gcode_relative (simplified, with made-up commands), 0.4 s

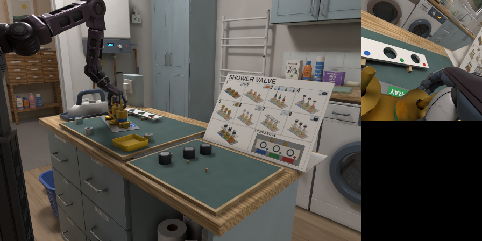R 237 -483 89, 0 0 -100, -26 -96 0, 47, tips 13 10 105, 20 70 105, 5 70 106, -8 34 55, -18 33 50. Base. Camera -1058 -428 372, 93 -26 -27, -27 -96 0

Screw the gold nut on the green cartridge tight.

G91 G1 X0.0 Y0.0 Z0.0 A0.0 B0.0 C0.0 S31.8
M100 (thumb) 1.0 2.6 -0.8
M100 (index) -0.5 3.5 0.2
M100 (middle) 0.0 3.7 -1.3
M100 (ring) 0.0 0.5 -2.9
M100 (little) -0.1 0.0 -1.0
